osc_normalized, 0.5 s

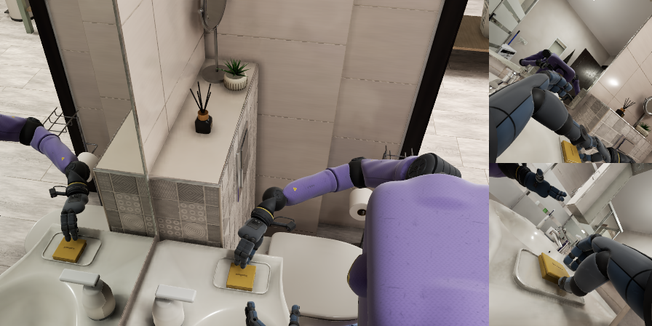R 504 -121 926, 25 62 -74, 27 69 67, 24, tips 17 20 105, 26 60 107, 7 60 107. L 400 104 1077, 33 -95 0, -92 -32 -24, 83, tips 17 11 104, 26 -92 107, 7 -92 107. Camera 364 656 1985, 13 -73 -67, -98 -18 0

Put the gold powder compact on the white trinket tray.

[-0.051, -0.368, 0.323, -0.132, 0.073, -0.108, -0.86, -0.002, -0.163, 0.005, 0.000, 0.174, -0.001, 0.000, 0.177, 0.000, 0.000, 0.000, 0.000, 0.000, 0.000, 0.000, -1.00, 0.000, 0.000, 0.000, 0.000, 0.000, 0.000, 0.000, 0.000, 0.000]
